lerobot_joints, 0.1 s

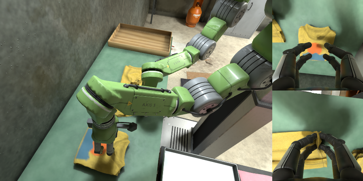R joints -53 18 7 71 143 113 98, 375 186 820, 5 5 -100, -14 99 4, 1, tips 18 -7 148, 18 11 148, -18 10 148, -18 -8 147. L joints 30 -1 44 71 62 -150 -49, 454 416 938, 0 -1 -100, -15 99 0, 32, tips 18 24 147, 18 -24 147, -18 -24 147, -18 24 147. Torso joints 783. Base. Camera 343 601 1455, 11 -64 -76, -97 -25 7
{"right_j1.pos": -52.7, "right_j2.pos": 18.5, "right_j3.pos": 7.0, "right_j4.pos": 70.8, "right_j5.pos": 142.5, "right_j6.pos": 113.0, "right_j7.pos": 97.7, "right_grip.pos": 1, "right_thumb_x.pos": 18.0, "right_thumb_y.pos": -6.7, "right_thumb_z.pos": 147.5, "right_index_x.pos": 18.4, "right_index_y.pos": 10.7, "right_index_z.pos": 148.2, "right_middle_x.pos": -18.4, "right_middle_y.pos": 10.2, "right_middle_z.pos": 147.9, "right_ring_x.pos": -18.4, "right_ring_y.pos": -8.0, "right_ring_z.pos": 147.1, "left_j1.pos": 30.3, "left_j2.pos": -1.1, "left_j3.pos": 43.7, "left_j4.pos": 70.8, "left_j5.pos": 62.1, "left_j6.pos": -150.1, "left_j7.pos": -49.5, "left_grip.pos": 26, "left_thumb_x.pos": 18.3, "left_thumb_y.pos": 24.3, "left_thumb_z.pos": 146.9, "left_index_x.pos": 18.4, "left_index_y.pos": -24.0, "left_index_z.pos": 146.9, "left_middle_x.pos": -18.4, "left_middle_y.pos": -24.1, "left_middle_z.pos": 146.9, "left_ring_x.pos": -18.4, "left_ring_y.pos": 24.0, "left_ring_z.pos": 146.8, "t1.pos": 783.5, "forward.pos": 0.0, "left.pos": 0.0, "turn_left.pos": 0.0}

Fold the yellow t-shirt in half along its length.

{"right_j1.pos": -50.9, "right_j2.pos": 13.6, "right_j3.pos": 7.5, "right_j4.pos": 77.1, "right_j5.pos": 148.5, "right_j6.pos": 107.6, "right_j7.pos": 99.1, "right_grip.pos": 0, "right_thumb_x.pos": 18.2, "right_thumb_y.pos": 7.4, "right_thumb_z.pos": 141.7, "right_index_x.pos": 18.4, "right_index_y.pos": -9.9, "right_index_z.pos": 139.1, "right_middle_x.pos": -18.4, "right_middle_y.pos": -8.2, "right_middle_z.pos": 139.3, "right_ring_x.pos": -18.4, "right_ring_y.pos": 9.2, "right_ring_z.pos": 138.8, "left_j1.pos": 28.1, "left_j2.pos": -2.8, "left_j3.pos": 45.0, "left_j4.pos": 70.9, "left_j5.pos": 62.4, "left_j6.pos": -149.8, "left_j7.pos": -47.2, "left_grip.pos": 26, "left_thumb_x.pos": 18.3, "left_thumb_y.pos": 24.3, "left_thumb_z.pos": 147.0, "left_index_x.pos": 18.4, "left_index_y.pos": -24.3, "left_index_z.pos": 147.0, "left_middle_x.pos": -18.4, "left_middle_y.pos": -24.5, "left_middle_z.pos": 147.0, "left_ring_x.pos": -18.4, "left_ring_y.pos": 23.5, "left_ring_z.pos": 146.9, "t1.pos": 783.4, "forward.pos": 0.0, "left.pos": 0.2, "turn_left.pos": 0.0}
